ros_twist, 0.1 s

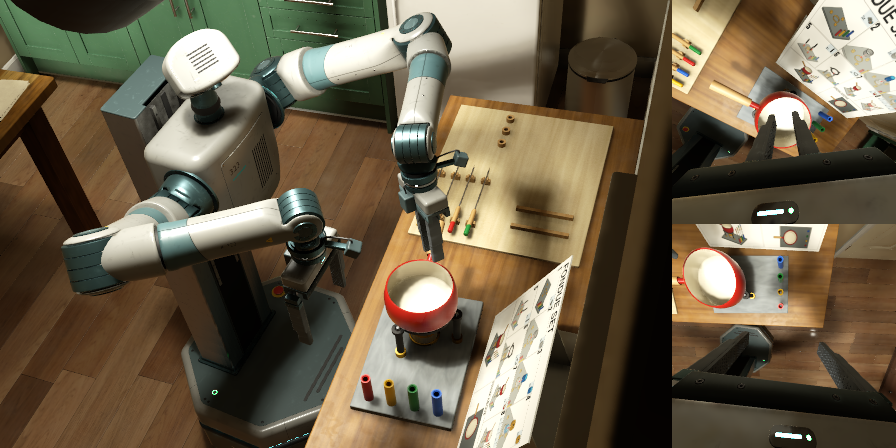R 501 -345 339, 0 0 -100, 0 -100 0, 128. L 615 -91 270, 15 -13 -98, 75 -63 20, 30. Base. Camera 1081 -1093 1588, -38 56 -74, 89 44 -13

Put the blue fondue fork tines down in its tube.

right_twist: {linear: {x: 0.000, y: 0.000, z: 0.000}, angular: {x: 0.00, y: 0.00, z: 0.00}}
right_gripper: {position: 0.128}
left_twist: {linear: {x: 0.000, y: 0.000, z: 0.000}, angular: {x: 0.00, y: 0.00, z: 0.00}}
left_gripper: {position: 0.030}
cmd_vel: {linear: {x: -0.019, y: 0.238}, angular: {z: 0.24}}
